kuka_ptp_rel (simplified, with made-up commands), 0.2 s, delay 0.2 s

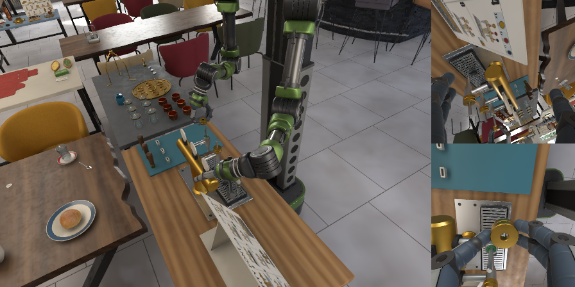R joints -35 -8 123 -19 -84 -151, 394 -39 244, -6 -1 -100, -100 -4 6, 29, tips 0 -23 145, 12 23 146, -12 23 147. L joints 34 22 83 65 -91 133, 584 360 293, 7 -54 -84, 83 -44 35, 126, tips 0 75 146, 12 -74 147, -12 -74 147. Torso joints 755. Base. Camera 893 893 1003, -39 -65 -66, -82 57 -8

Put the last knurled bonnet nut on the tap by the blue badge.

R: PTP_REL {A1 -1.38, A2 2.64, A3 -2.47, A4 0.84, A5 0.52, A6 -1.51}
R: GRIP(13.7)
L: PTP_REL {A1 0.00, A2 -0.03, A3 0.06, A4 0.00, A5 -0.01, A6 0.02}
